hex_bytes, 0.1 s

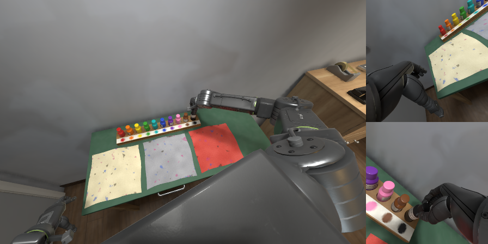R 64 594 502, 0 100 0, -28 0 96, 16, tips 13 24 105, 19 54 105, 5 52 106, -9 36 47, -18 35 43. L -383 563 5, 0 100 0, 47 0 -88, 81, tips 13 10 103, 18 -89 104, 3 -90 105, -11 -90 102, -24 -88 86. Base. Head -28 55. Camera 1501, 0 82 57, 100 0 0

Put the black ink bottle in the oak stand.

7FF80083C800800800FB2800800800800800800800800800800800800800800800800800800800800800000800800800800800800800800800800800800800800800800800800800800
